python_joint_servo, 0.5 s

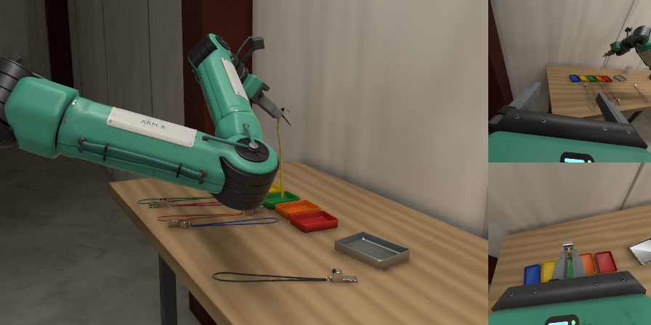R joints 44 65 -23 113 -150 102 63, 601 -554 240, 53 -56 -64, -73 -68 -1, 11. L joints 39 26 -29 115 -110 51 -14, 613 25 240, 44 -88 -17, -89 -45 1, 110. Torso joints 559. Camera -598 -885 436, 92 31 -25, 32 -95 0
right.servo_j([0.767, 1.126, -0.402, 1.969, -2.622, 1.776, 1.107])
right.gripper.move(0.011)
left.servo_j([0.683, 0.457, -0.500, 2.002, -1.915, 0.898, -0.240])
left.gripper.move(0.110)
torso.move(0.559)

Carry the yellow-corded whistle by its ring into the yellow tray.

right.servo_j([0.817, 1.106, -0.444, 1.953, -2.622, 1.811, 1.109])
right.gripper.move(0.000)
left.servo_j([0.683, 0.456, -0.501, 2.003, -1.916, 0.898, -0.240])
